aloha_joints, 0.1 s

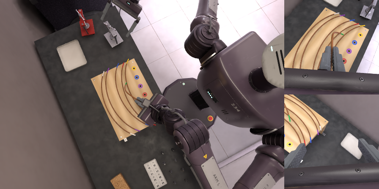R joints 105 144 -66 127 -72 31 -131, 282 -504 316, 78 15 -60, 44 -82 37, 110. L joints 94 12 -70 111 -69 -9 -64, 385 -188 290, 22 -66 -72, -95 -31 0, 4. Torso joints 659. Camera 427 -101 983, -10 -15 -98, -82 58 -1
[1.639, 0.212, -1.226, 1.932, -1.196, -0.164, -1.117, 0.03, 1.826, 2.511, -1.148, 2.212, -1.255, 0.548, -2.292, 1.00, 0.659]

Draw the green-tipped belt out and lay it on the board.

[1.578, 0.213, -1.277, 1.856, -1.109, -0.161, -1.277, 0.00, 1.825, 2.509, -1.149, 2.211, -1.254, 0.547, -2.292, 1.00, 0.659]
